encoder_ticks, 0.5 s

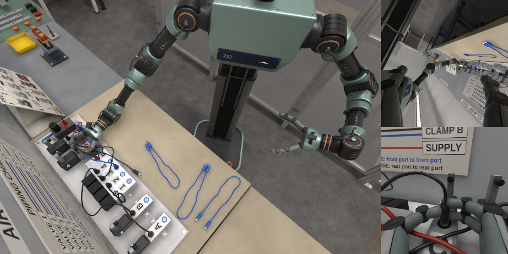R joints -1 38 44 27 37 102, 514 -661 901, 94 -33 0, -33 -94 10, 5, tips 0 -12 127, 12 11 131, -12 11 132. L joints -14 50 116 -62 86 27, 301 189 1060, -23 -91 -34, 93 -10 -36, 126, tips 0 75 145, 12 -74 147, -12 -74 147. Torso joints 803. Base. Camera 778 -81 1780, -50 -10 -86, -22 97 2
2040,2476,2553,2353,2469,3209,5,0,-12,127,12,11,131,-12,11,132,1886,2621,3363,1341,3027,2354,126,0,75,145,12,-74,147,-12,-74,147,803,0,0,2048

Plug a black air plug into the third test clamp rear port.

2058,2461,2510,2330,2499,3218,0,0,4,117,12,-5,121,-12,-7,120,1890,2615,3362,1336,3031,2359,126,0,75,145,12,-74,147,-12,-74,147,803,0,0,2048
